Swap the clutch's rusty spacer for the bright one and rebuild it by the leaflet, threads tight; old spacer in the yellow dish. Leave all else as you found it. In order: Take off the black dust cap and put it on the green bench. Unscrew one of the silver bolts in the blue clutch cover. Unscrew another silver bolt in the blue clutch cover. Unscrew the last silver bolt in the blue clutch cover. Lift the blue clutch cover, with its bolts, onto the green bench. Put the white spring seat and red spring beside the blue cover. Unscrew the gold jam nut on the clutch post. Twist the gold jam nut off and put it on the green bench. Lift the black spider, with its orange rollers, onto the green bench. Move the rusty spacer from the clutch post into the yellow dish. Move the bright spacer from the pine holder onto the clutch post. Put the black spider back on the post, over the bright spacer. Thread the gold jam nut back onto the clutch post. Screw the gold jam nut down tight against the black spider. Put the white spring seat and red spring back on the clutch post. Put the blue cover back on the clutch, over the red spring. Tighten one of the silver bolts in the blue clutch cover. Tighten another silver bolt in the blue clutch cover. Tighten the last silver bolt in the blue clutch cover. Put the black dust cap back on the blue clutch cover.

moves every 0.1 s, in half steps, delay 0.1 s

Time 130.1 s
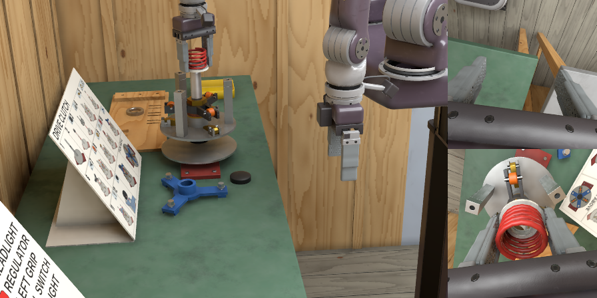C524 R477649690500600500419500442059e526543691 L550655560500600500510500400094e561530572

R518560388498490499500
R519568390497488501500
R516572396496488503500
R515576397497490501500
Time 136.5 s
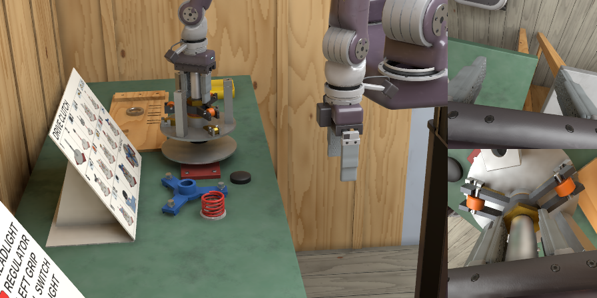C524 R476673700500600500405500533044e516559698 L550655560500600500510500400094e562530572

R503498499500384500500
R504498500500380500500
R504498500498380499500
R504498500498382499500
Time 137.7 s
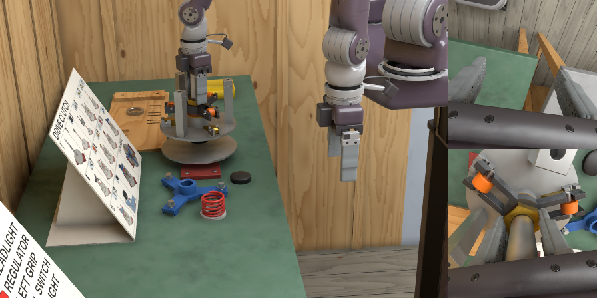C524 R476673700499600500566501425043e516559698 L550655560500600500510500400094e562530572

R505498503498382499500
R505498503499382497500
R504498502499380497500
R504498502499382497500
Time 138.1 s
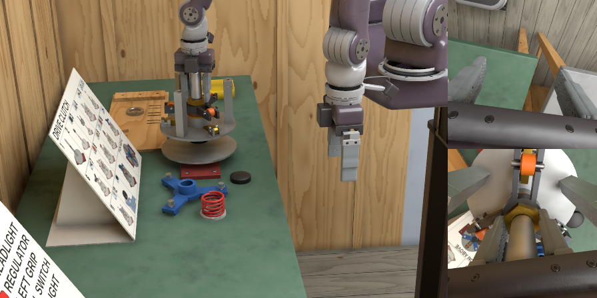C524 R476673700499600500600501492043e516559698 L550655560500600500510500400094e562530572

R504498502499380497500
R503498504499380497500
R503498504500382500500
R503498504500390500500
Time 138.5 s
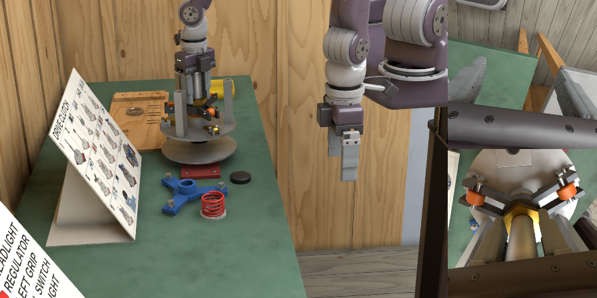C524 R476673700499600500561500579044e516559698 L550655560500600500510500400094e562530572

R503498504500432500500
R504498502500474500500
hold
hold
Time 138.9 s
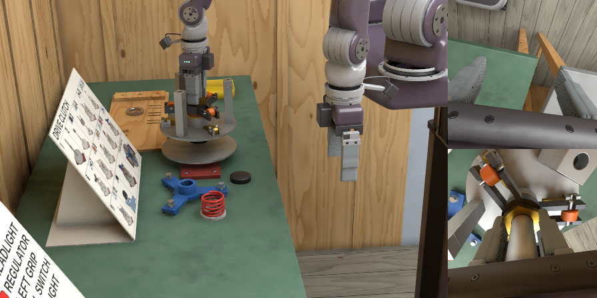C524 R476673700499600500534500594043e516559698 L550655560500600500510500400094e562530572

R504498502500500500516
hold
hold
hold
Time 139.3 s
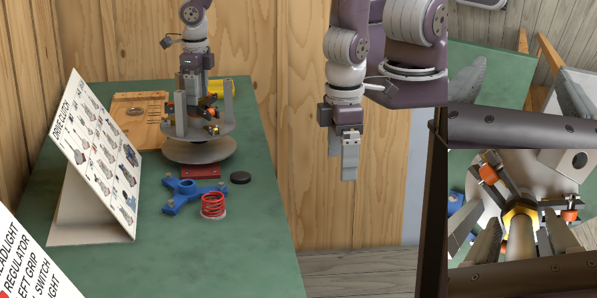C524 R476673700500600500534500594059e516558698 L550655560500600500510500400094e562530572

R500500500500508500500
R500498500500546500500
R502498501500588500500
R502498501500610500500
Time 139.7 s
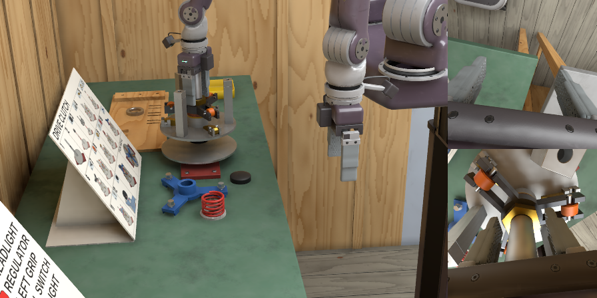C524 R476673700500600500554500584059e516559698 L550655560500600500510500400094e562530572

R502498501501614498500
R502498501501614498500
R502500501502612501500
R502500501502612501500
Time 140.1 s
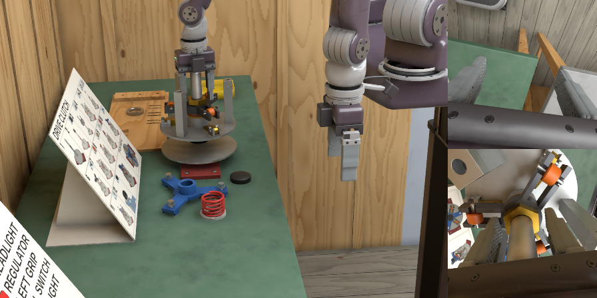C524 R476673700500600500599500515059e516559698 L550655560500600500510500400094e562530572

R503498499500612500500
R502498501500612500500
R502498501500614500500
R502498501500614500500
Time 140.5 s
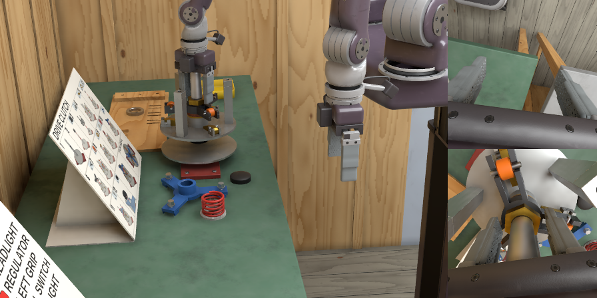C524 R476673700500600500578500437059e516559698 L550655560500600500510500400094e562530572

R502498501500612500500
R502498501500612500500
R503498499500614500500
R503498499500612500500
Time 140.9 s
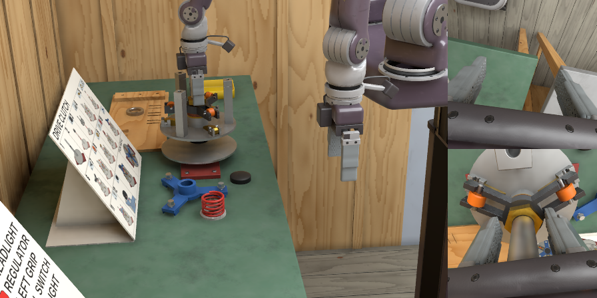C524 R476673700500600500505500400059e516559698 L550655560500600500510500400094e562530572

R502498501500612500500
R502500501500612500500
R502500501500612500500
R502498501500614500500
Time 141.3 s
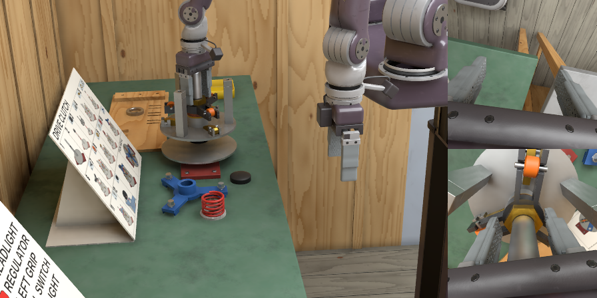C524 R476673700500600500422500437059e516559698 L550655560500600500510500400094e562530572

R502498501500604500500
R502498501500564500500
R502498501500524500460
R502498501500504500460
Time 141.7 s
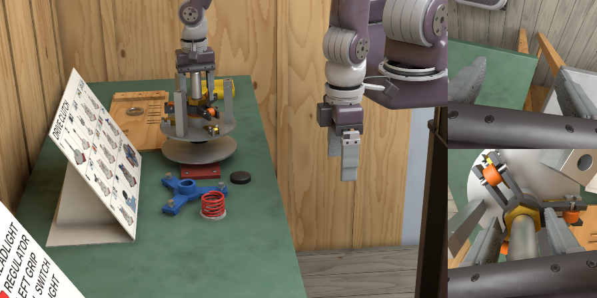C524 R476673700500600500401500483059e516559698 L550655560500600500510500400094e562530572

R503498499500500500460
R504498500500498500490
R504498500500490500490
R504498500500452500490
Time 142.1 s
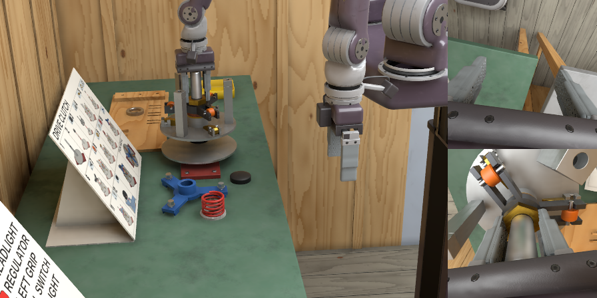C524 R476673700500600500402500482044e516559698 L550655560500600500510500400094e562530572

R504498500500412500500
R504498500500392500500
R504498500500386500500
R504498500500384500500
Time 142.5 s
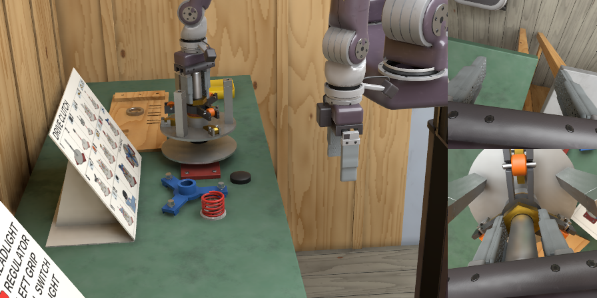C524 R476673700500600500431500428043e516559698 L550655560500600500510500400094e562530572

R504498500500384500500
R506498501498386499500
R506498501498386499500
R506498501498384499500
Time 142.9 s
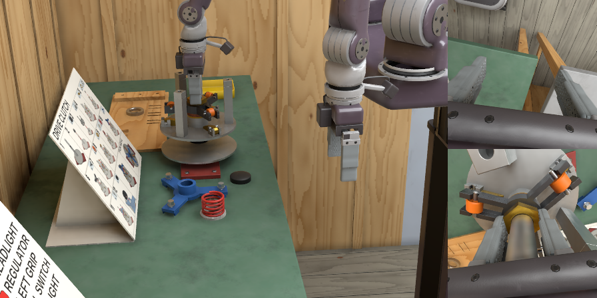C524 R475673700500600500518500402043e516558698 L550655560500600500510500400094e562530572

R506498501498386499500
R505498503498386499500
R505498503498384499500
R505498503498384499500
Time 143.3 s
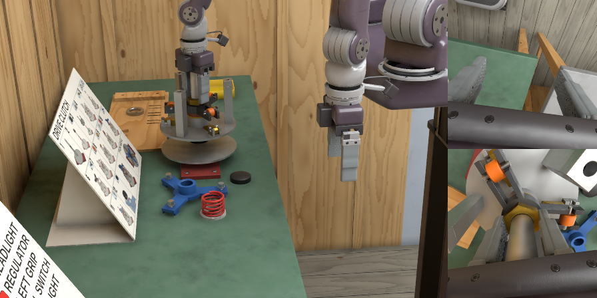C524 R476673700499600500586501448043e516558698 L550655560500600500510500400094e562530572

R505498503498386499500
R505498503498386499500
R504498505499386497500
R503498504499386497500
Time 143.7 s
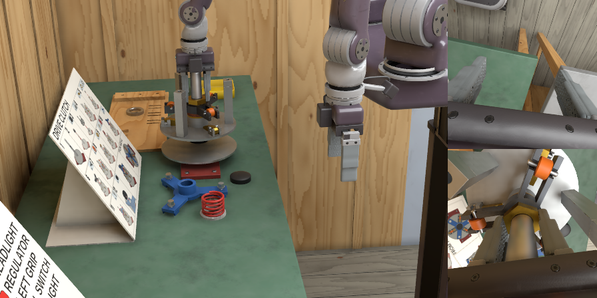C524 R476673700499600500596501529044e516558698 L550655560500600500510500400094e562530572

R503498504499386497500
R503498504500386500500
R503498504500392500500
R503498504500432500500
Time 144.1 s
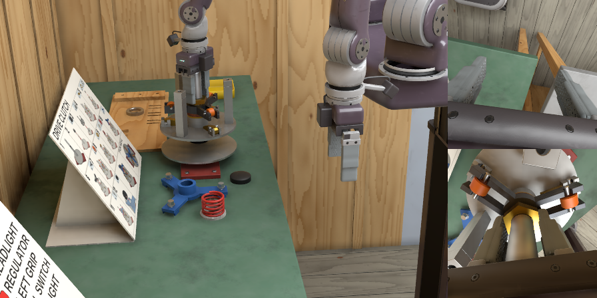C524 R476673700500600500545500589043e516558698 L550655560500600500510500400094e562530572

R503498504500472500500
hold
hold
R501498503500500500516
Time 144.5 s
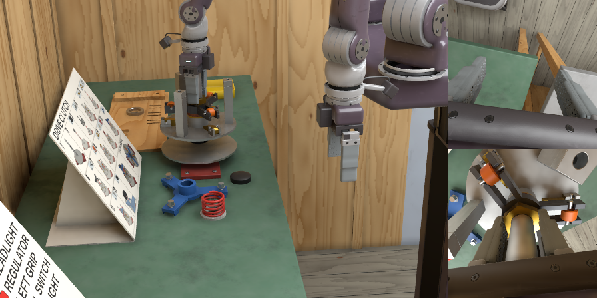C524 R476673700499600500534500594043e516558698 L550655560500600500510500400094e562530572

hold
hold
hold
R503500499500508500500
